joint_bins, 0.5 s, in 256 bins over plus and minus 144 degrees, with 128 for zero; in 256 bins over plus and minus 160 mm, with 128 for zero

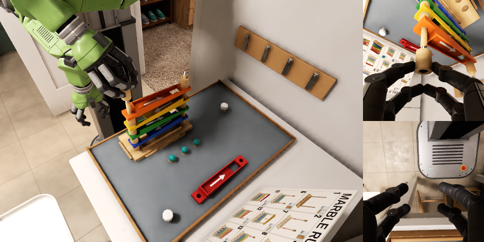R joints -9 -51 10 119 31 -99 -51, 134 -186 799, -9 0 -100, 0 100 0, 44, tips 18 -30 146, 18 30 147, -18 30 146, -18 -30 147. L joints -71 -10 80 35 23 -153 71, 346 -124 1068, 49 41 -77, -64 77 0, 19, tips 18 17 147, 18 -18 147, -18 -5 142, -18 7 142. Torso joints 822. Base. Camera 751 -303 1446, -48 44 -76, 62 78 6

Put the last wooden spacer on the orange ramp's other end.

128 128 128 128 128 128 128 88 128 128 128 128 128 128 128 128 128 128 128 128 128 128 128 128 128 129 128 7 128 128 128 128 128 128 128 128 128 128 128 128 128 128 128 128
